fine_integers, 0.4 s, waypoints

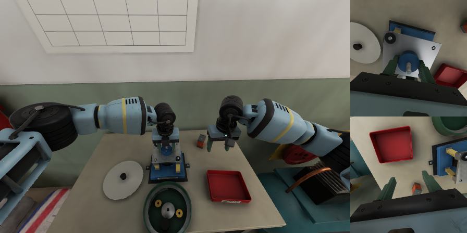R 438 -206 203, 0 -1 -100, -1 100 -1, 70. L 473 21 159, 0 0 -100, 1 -100 0, 52. Base. Camera 120 -4 623, 80 -4 -60, -4 -100 0
43752,-20646,20251,150,-31387,97,7003,47331,2149,15945,-31372,-139,-42,5152,0,0,0

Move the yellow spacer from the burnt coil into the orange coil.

43654,-20650,20317,147,-31401,96,7003,47422,2082,18756,-31401,-151,-124,4168,-7,9,-1
